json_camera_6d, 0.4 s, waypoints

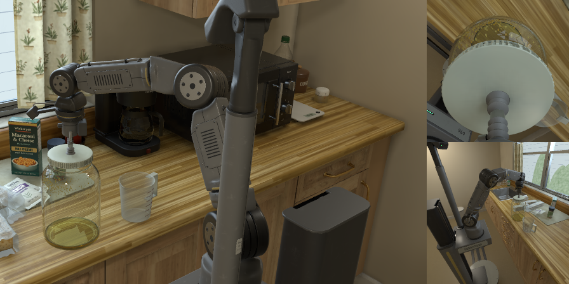R -365 29 1593, -8 91 41, -23 -42 88, 0. Base. Camera 973, 7 -91 -42
{"arm": {"position": [-0.365, 0.029, 1.593], "rotation": [-0.969, 0.028, -0.245, -0.234, -0.420, 0.877], "gripper": 0.000}, "base": [0.000, 0.000, 0.000]}

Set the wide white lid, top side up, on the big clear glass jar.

{"arm": {"position": [-0.366, 0.030, 1.594], "rotation": [-0.969, 0.029, -0.245, -0.235, -0.418, 0.878], "gripper": 0.040}, "base": [0.000, 0.000, 0.000]}
